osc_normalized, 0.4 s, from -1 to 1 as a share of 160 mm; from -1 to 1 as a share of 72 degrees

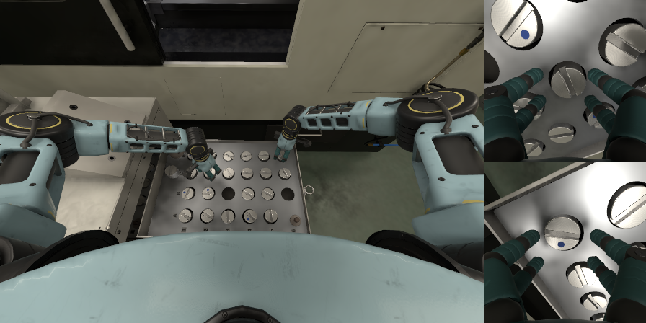R 500 -181 63, 0 0 -100, -93 37 0, 56, tips 19 -36 131, 19 36 131, -19 36 131, -19 -36 131. L 405 145 63, -1 0 -100, 61 79 0, 49, tips 18 33 131, 19 -33 131, -19 -33 131, -19 33 131. Base. Head 0 62. Camera 119 -1 698, 47 0 -89, 0 -100 0

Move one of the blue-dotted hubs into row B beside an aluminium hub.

[-0.003, -0.005, -0.125, -0.005, -0.003, -0.060, -0.02, 0.000, 0.000, 0.000, 0.000, 0.000, 0.000, 0.000, 0.000, 0.000, 0.000, 0.000, 0.000, 0.010, 0.000, -0.127, 0.000, 0.000, 0.125, 0.12, 0.000, 0.000, 0.000, 0.000, 0.000, 0.000, 0.000, 0.000, 0.000, 0.000, 0.000, 0.000, 0.000, 0.000, 0.000, 0.000, 0.000]
